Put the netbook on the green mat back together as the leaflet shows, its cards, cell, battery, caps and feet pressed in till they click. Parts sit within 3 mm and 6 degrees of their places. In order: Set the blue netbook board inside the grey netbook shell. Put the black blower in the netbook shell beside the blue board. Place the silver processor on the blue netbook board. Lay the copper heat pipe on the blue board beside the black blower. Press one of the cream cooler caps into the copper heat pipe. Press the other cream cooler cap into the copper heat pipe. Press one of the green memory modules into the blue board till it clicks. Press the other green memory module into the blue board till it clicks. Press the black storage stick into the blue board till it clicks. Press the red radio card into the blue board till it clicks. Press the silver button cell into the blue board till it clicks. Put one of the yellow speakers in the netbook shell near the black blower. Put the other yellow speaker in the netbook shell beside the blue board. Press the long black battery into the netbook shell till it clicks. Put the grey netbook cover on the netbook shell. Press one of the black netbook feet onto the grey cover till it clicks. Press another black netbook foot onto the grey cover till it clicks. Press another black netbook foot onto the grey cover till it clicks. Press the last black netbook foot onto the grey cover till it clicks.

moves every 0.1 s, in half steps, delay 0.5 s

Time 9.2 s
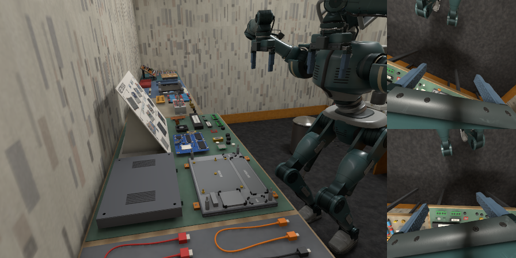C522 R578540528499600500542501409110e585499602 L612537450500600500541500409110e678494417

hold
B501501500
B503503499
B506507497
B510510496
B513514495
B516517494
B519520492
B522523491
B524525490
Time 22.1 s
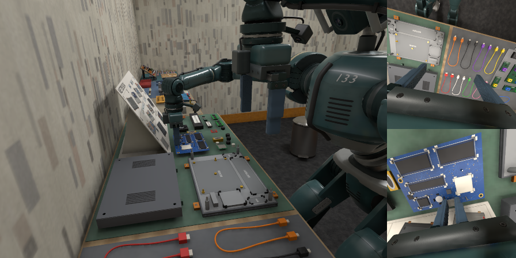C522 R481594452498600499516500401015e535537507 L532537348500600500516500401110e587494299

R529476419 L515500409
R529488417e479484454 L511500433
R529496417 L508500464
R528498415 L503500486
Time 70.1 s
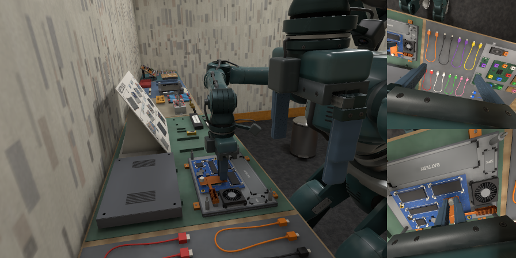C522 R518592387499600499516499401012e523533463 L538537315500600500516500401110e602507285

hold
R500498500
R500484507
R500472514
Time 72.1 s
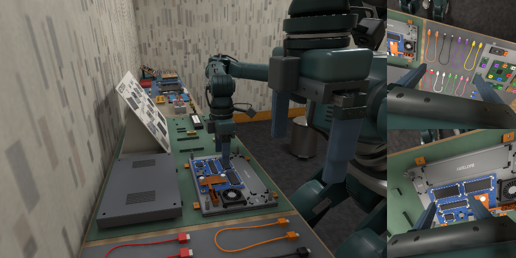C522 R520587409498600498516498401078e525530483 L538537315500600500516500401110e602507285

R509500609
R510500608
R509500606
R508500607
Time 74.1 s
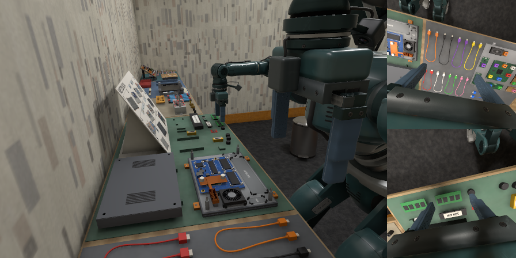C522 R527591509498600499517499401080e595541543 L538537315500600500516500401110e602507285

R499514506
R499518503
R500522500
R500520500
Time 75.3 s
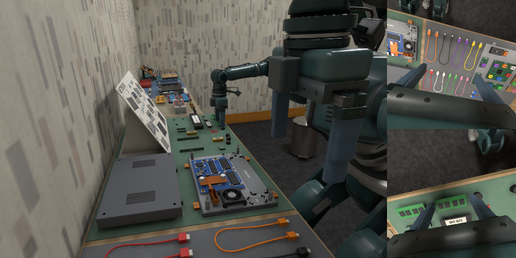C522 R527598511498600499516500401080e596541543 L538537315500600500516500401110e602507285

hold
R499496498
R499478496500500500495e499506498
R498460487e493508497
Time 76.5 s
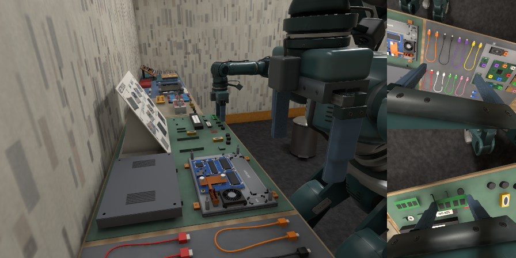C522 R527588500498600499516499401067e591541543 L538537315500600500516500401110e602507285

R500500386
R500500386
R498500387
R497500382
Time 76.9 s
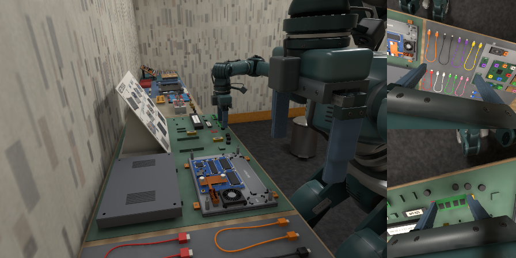C522 R527587475498600499516500401067e573538538 L538537315500600500516500401110e602507285

R497500382500502500500e417484401
R497500385e427484392
R498498384e438486390
R498500384e449494388
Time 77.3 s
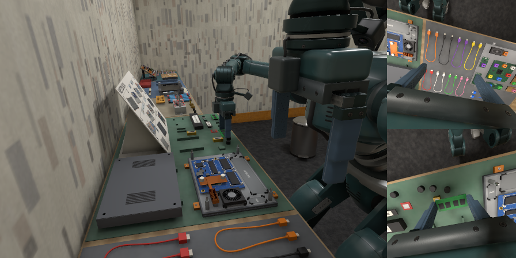C522 R527587451499600499516499401067e552534526 L538537315500600500516500401110e602507285

R498500384e459496386
R498502384e469496387
R498508391
R498514401
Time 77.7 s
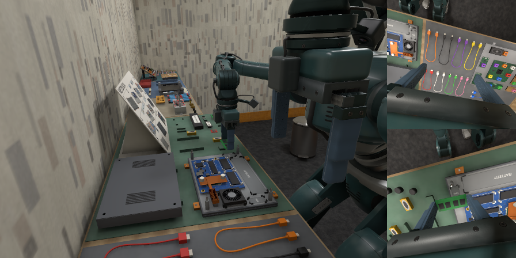C522 R526587426499600499515499401067e534531505 L538537315500600500516500401110e602507285

R499524432
R498530461
R497524485
hold
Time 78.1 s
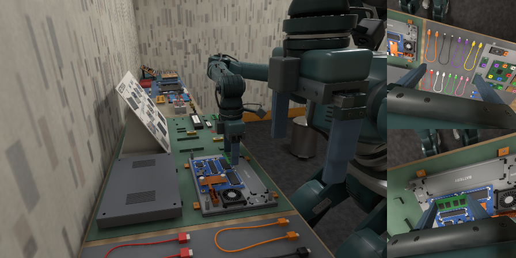C522 R527587402499600499515499401067e525529481 L538537315500600500516500401110e602507285

hold
hold
hold
R503500501
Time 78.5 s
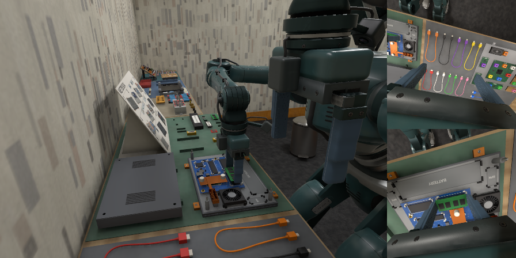C522 R527592389499600499515499401067e523532466 L538537315500600500516500401110e602507285

R503502501499500498500
R501504502
R500504500
hold
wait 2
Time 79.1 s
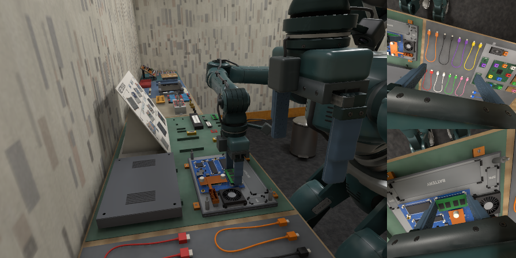C522 R527593389499600498516499401067e523533465 L538537315500600500516500401110e602507285

R500500500500500500510
R500500500500500500504
hold
hold
R498496501
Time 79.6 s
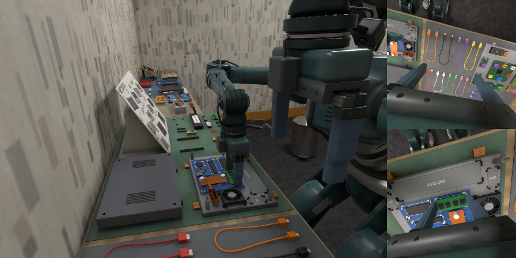C522 R527593389500600498516498401067e523533465 L538537315500600500516500401110e602507285

R496492501501500502500
R494490499
hold
R500498500
hold
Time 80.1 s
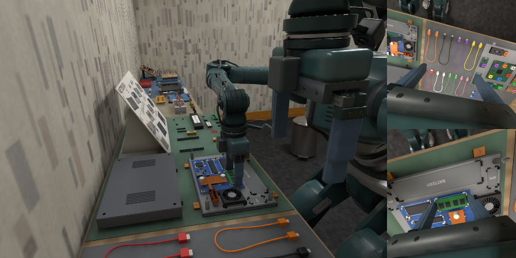C522 R527593389500600498516498401071e523533465 L538537315500600500516500401110e602507285

hold
R500500500500498500477
hold
R500500500500500500500
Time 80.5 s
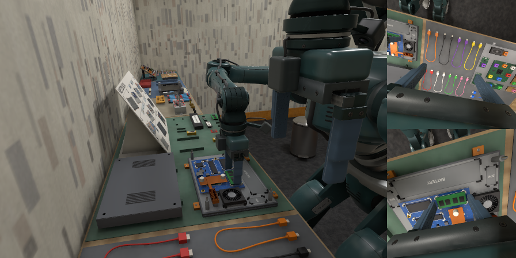C522 R526592389499600498516499401071e523532465 L538537315500600500516500401110e602507285

hold
hold
hold
R500504500
R500510500
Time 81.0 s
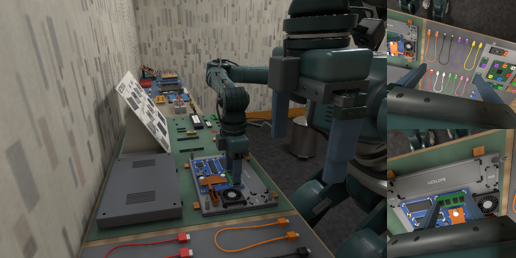C522 R526592389499600498516499401052e523532465 L538537315500600500516500401110e602507285

R500516500
R500518500
R500526500
R500532500
R500536500
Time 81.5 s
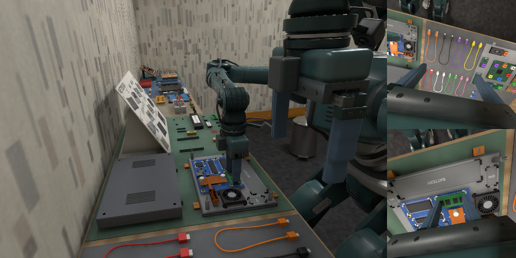C522 R526592389499600498516499401048e523533465 L538537315500600500516500401110e602507285

hold
R500526500
R500506500
R500496500
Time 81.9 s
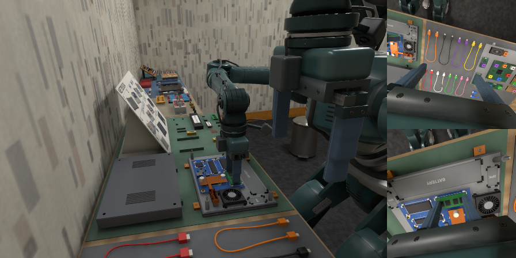C522 R526593389498600498516498401048e523533465 L539536316500600500516500401110e602507285

R500496500
R500496500
hold
hold
R500504500
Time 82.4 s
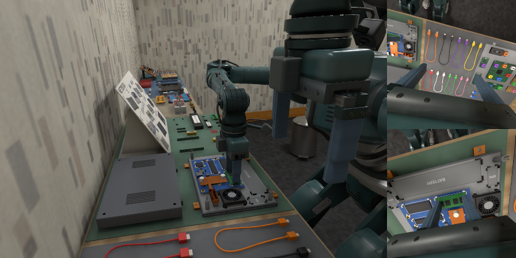C522 R526593389499600499516499401048e523533465 L538537315500600500516500401110e602507285

R500508500e500496500
R498510501
R498512501
R498518501
R500526500
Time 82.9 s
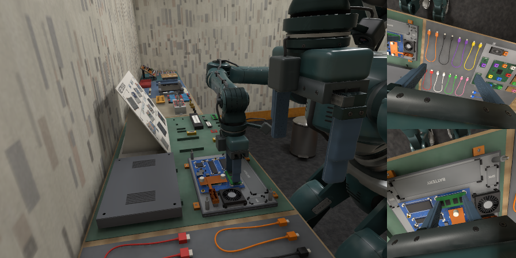C522 R526592389499600498516499401048e523533465 L538536315500600500516500401110e602507285

R500532500
R501536502
R499538503
hold
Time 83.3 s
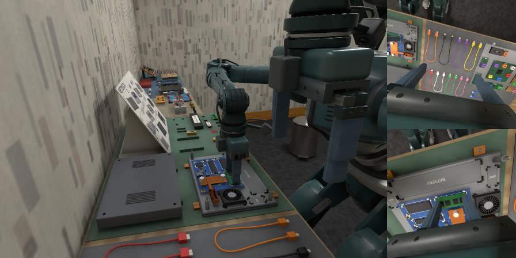C522 R526593389499600498516498401048e523532465 L538536315500600500516500401110e602506285

hold
hold
R500524500
R498512501
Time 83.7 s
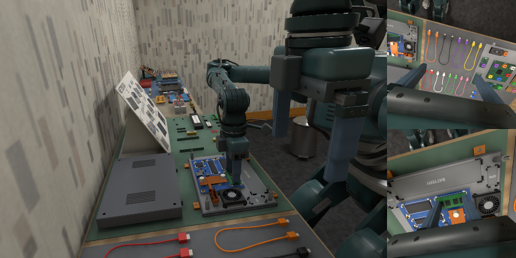C522 R526593389498600498516498401048e523533465 L539536316500600500516500401110e602506285

R500502500
R498494501
R500492500
hold
hold
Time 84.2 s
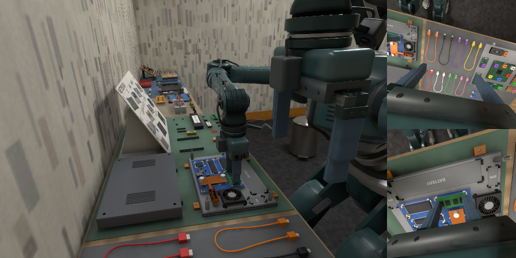C522 R526593389499600498516499401048e523533465 L538537315500600500516500401110e602507285

hold
R498484508500500500532
R499470520
R498472552
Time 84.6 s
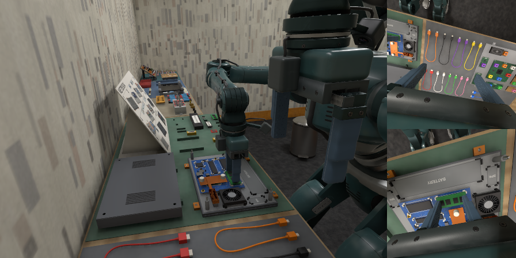C522 R526592389499600498516499401048e523533465 L538536315500600500516500401110e602507285

R499486582
R498494604e517494606
R500498610e526492610
R501500612
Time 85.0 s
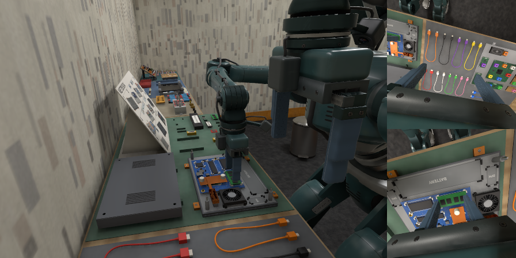C522 R526590390499600498516499401058e523532466 L538537315500600500516500401110e602506285

R500500614
R499500613
R500502614
R499502613
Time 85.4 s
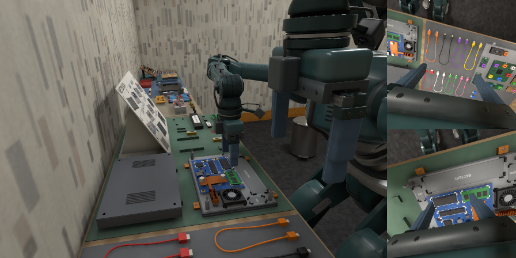C522 R525587408499600498516498401080e525530481 L538537315500600500516500401110e602507285

R498502611
R498500611
R498500611
R499500608
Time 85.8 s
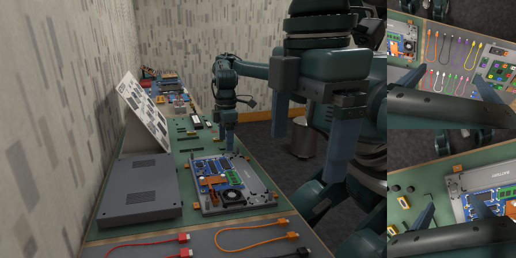C522 R525587431499600498516498401080e534531504 L538536315500600500516500401110e602507285

R499500613
R498500611500500500500
R498502611
R497502609
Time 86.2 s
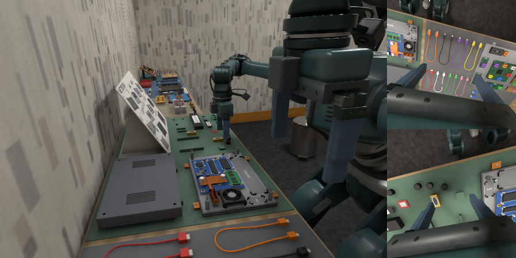C522 R525587455498600498516499401080e550534524 L538537315500600500516500401110e602507285

R497500612
R497500612
R498500611
R498500611e552512507 Le502500499
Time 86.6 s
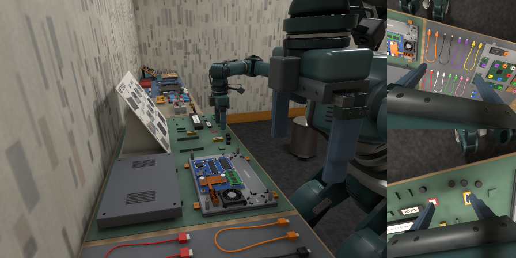C522 R524587479498600498516499401080e570538537 L538537315500600500516500401110e602507285

R498502611e543514503
R496504608
R498508599500500500500
R499516575
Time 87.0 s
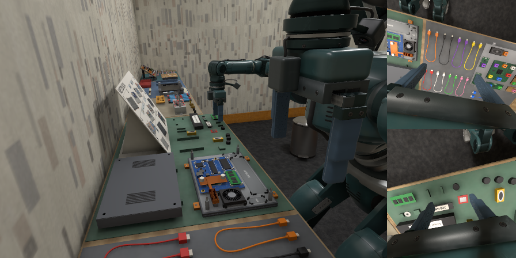C522 R524587502498600499516499401080e587540542 L538537315500600500516500401110e602507285

R498524549
R498518523
hold
hold
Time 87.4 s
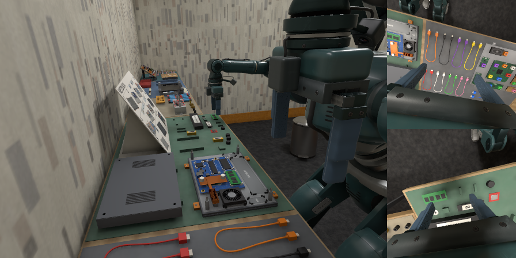C522 R523588525498600499516499401080e596542543 L538537315500600500516500401110e602507285

hold
hold
R500510500
R500520500500498500500
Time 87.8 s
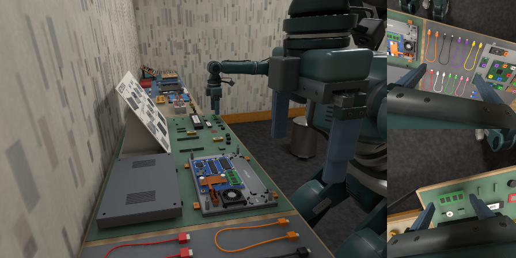C522 R523591535498600499516499401080e599542543 L538537315500600500516500401110e602507285

R500526500
R500524500
R500520500
R500514500
R500508500
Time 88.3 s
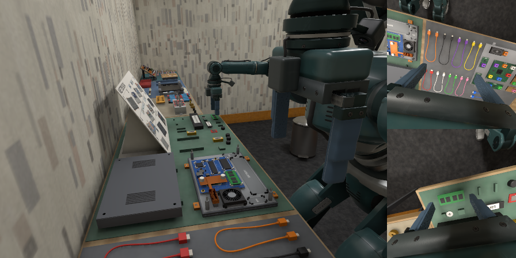C522 R523592534498600499516500401080e599542543 L538537315500600500516500401110e602507285

hold
hold
R500500500500500500483
hold
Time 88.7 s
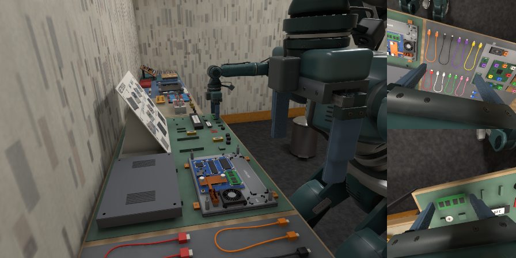C522 R523597534498600499517500401080e599542543 L538537315500600500516500401110e602507285

hold
hold
hold
hold
R500496500500500500495
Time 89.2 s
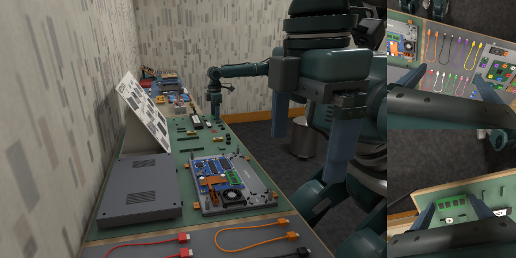C522 R523598534498600499517500401079e599542543 L538537315500600500516500401110e602507285

R501480497
R500462488
R499454462
R500458433
R499470407
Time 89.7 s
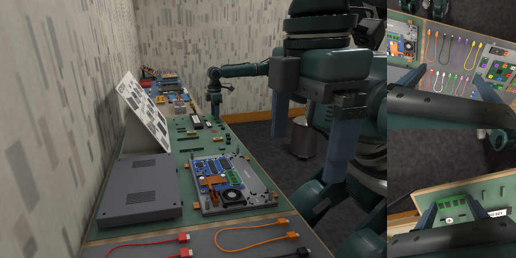C522 R523598534498600499517500401067e599542543 L538537315500600500516500401110e602507285

R501484395
R500494390
R502498389
R501500392
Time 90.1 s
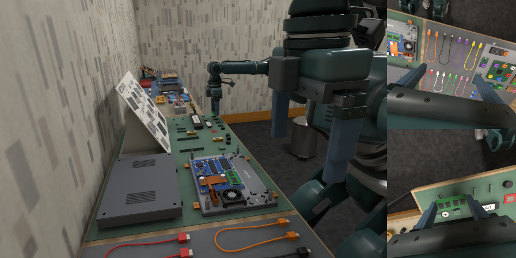C522 R523590529498600499517500401067e599542543 L538537315500600500516500401110e602507285

R501502392
R498500391
R498500391e416484474 Le498500501
R501500392
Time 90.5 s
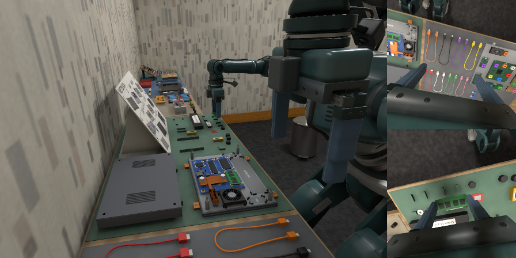C522 R523587507498600499517500401067e592541543 L538537315500600500516500401110e602507285

R500498390500502500500
R501500392
R498500391
R498500391e411482429
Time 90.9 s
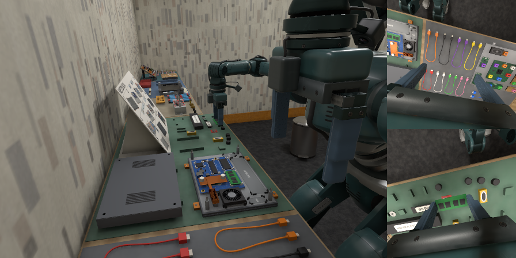C522 R523587484498600499517499401067e578539540 L538537315500600500516500401110e602507285

R498500391500500500500e414478420
R498500391
R498500391
R499502393
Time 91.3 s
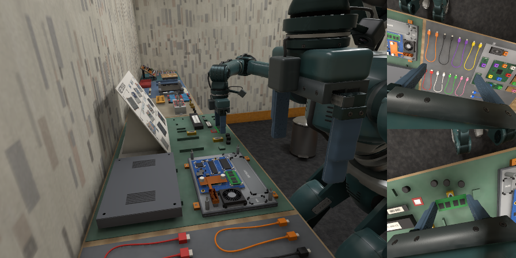C522 R523587461499600499516499401067e559535531 L538537315500600500516500401110e602507285

R498502391
R499508396
R499516410
R498526439e479504442
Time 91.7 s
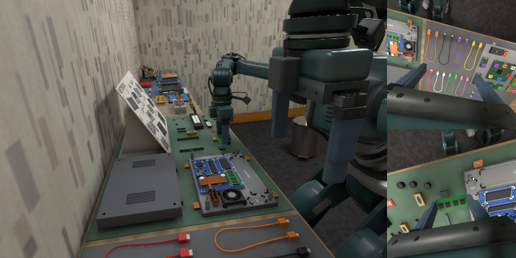C522 R523587438499600499516499401067e541532515 L538537315500600500516500401110e602507285

R499530469
R500522488
hold
hold
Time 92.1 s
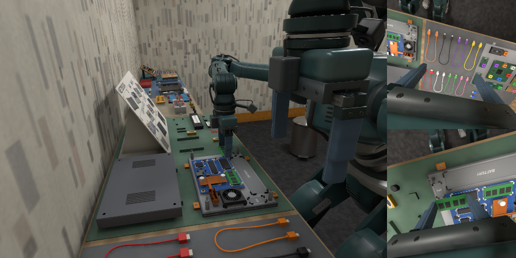C522 R523588416499600499516499401067e529531494 L538537315500600500516500401110e602507285

hold
hold
R498500501
hold
